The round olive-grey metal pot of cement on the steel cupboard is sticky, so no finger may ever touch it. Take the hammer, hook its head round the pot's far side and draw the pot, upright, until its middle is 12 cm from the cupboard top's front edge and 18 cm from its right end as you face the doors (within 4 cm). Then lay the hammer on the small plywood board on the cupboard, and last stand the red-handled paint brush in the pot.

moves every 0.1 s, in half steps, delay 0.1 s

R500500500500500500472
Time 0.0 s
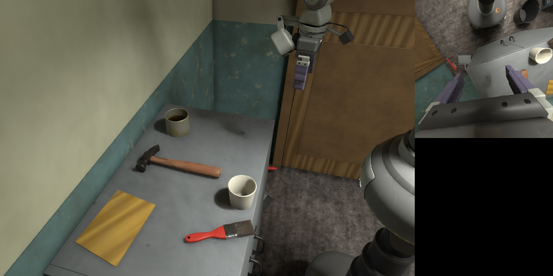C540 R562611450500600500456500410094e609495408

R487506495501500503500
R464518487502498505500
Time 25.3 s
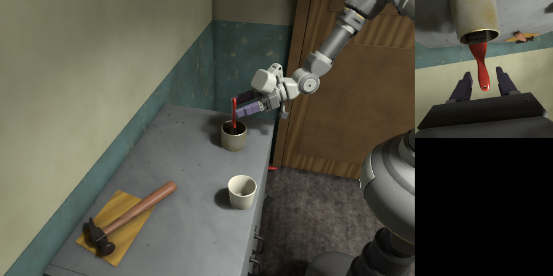C540 R514640458406531485516501401054e617552474

hold
hold
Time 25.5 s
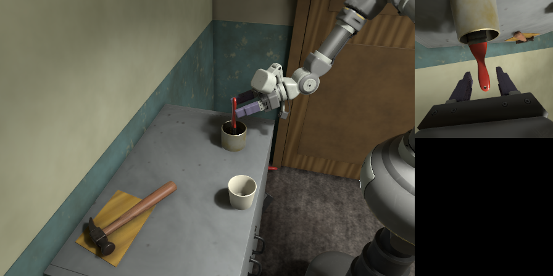C540 R514639458406531485516501401054e617552474

R510492502500500500540
R520482503
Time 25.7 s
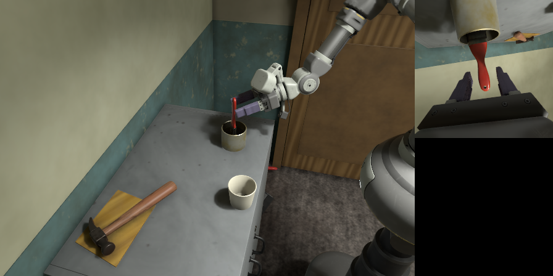C540 R514639458406531485516501401054e617552474

R535470504
R542460507
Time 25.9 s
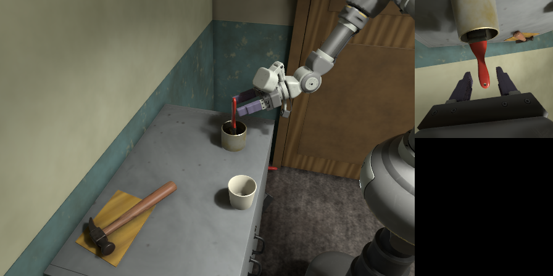C540 R516638458406531485516501401065e618550474

R542448507
R536436507
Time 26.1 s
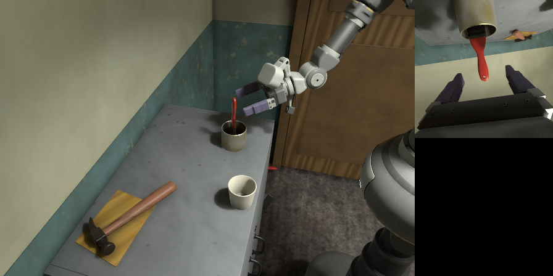C540 R520634459406531485516501401094e622547473

R529426502
R525422503e538432465
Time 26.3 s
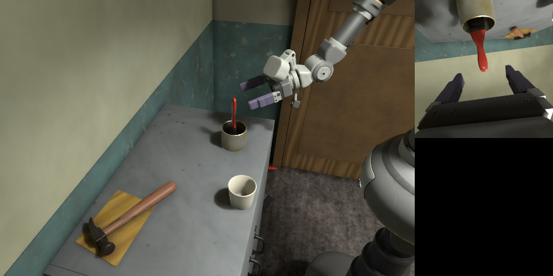C540 R524627459406531485516501401094e627538469

R520428503
R516440502
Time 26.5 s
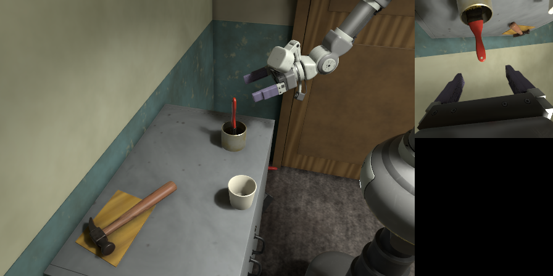C540 R526620460406531485516501401094e630532466

R509464499
hold
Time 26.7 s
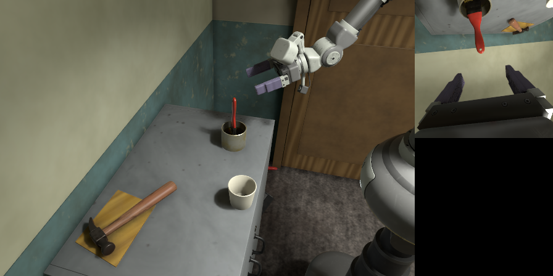C540 R527616460406531485516501401094e631530464

hold
hold
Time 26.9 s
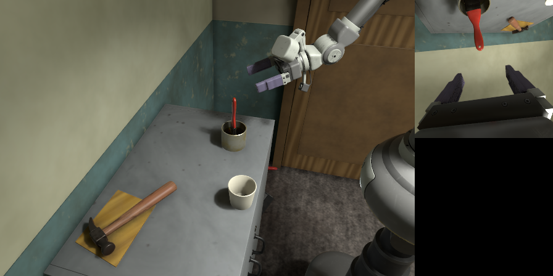C540 R527615460406531485516501401094e632528463

hold
hold
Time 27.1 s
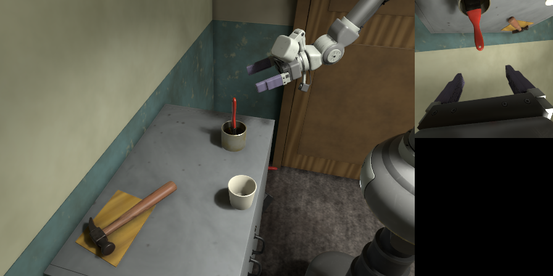C540 R527615460406531485516501401094e632528463

hold
hold
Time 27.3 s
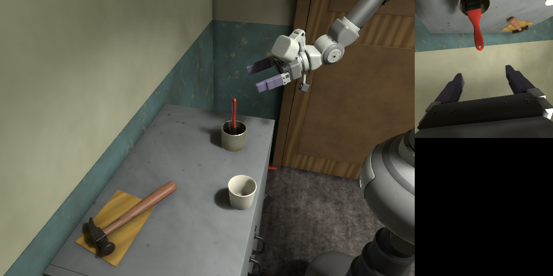C540 R527615460406531485516501401094e632528463

hold
hold
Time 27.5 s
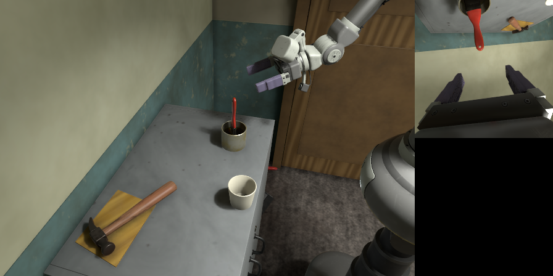C540 R527615460406531485516501401094e632528463

hold
hold
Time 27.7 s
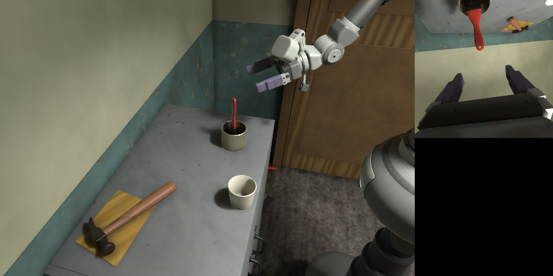C540 R527615460406531485516501401094e632528463

hold
hold
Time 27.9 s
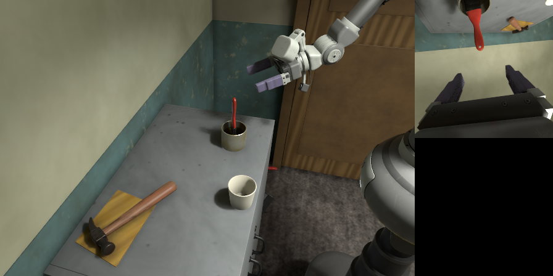C540 R527615460406531485516501401094e632528463

hold
hold
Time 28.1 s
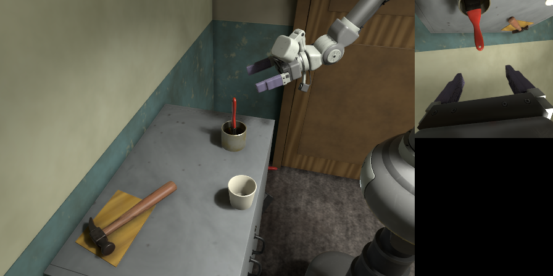C540 R527615460406531485516501401094e632528463

hold
hold
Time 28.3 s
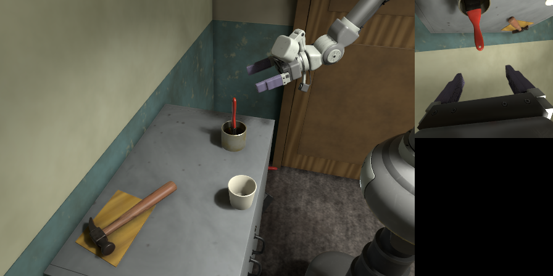C540 R527615460406531485516501401094e632528463

done
